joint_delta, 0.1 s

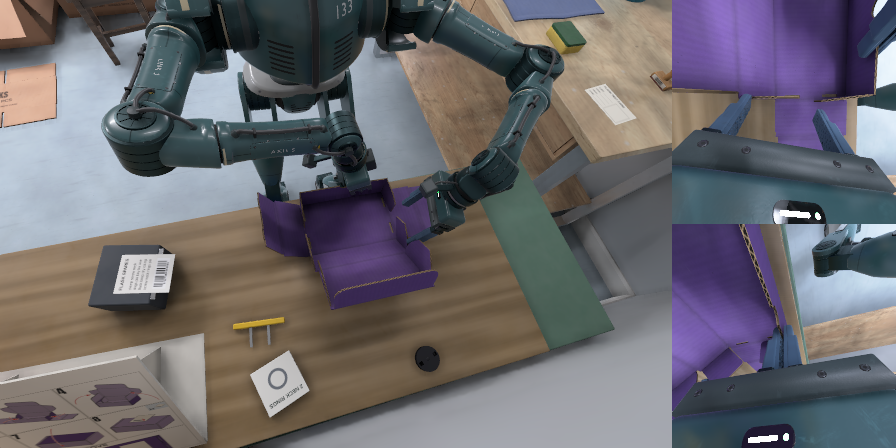R joints 98 16 -100 110 94 -62 4, 356 65 834, 0 32 -95, -100 3 1, 3. L joints 83 49 -82 98 105 -75 -59, 475 147 844, -3 -43 -90, -96 25 -9, 87. Torso joints 265. Base. Camera 684 -130 1463, -35 16 -92, 25 97 8

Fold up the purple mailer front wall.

R493495491495488507504498 L503512488530530498601498
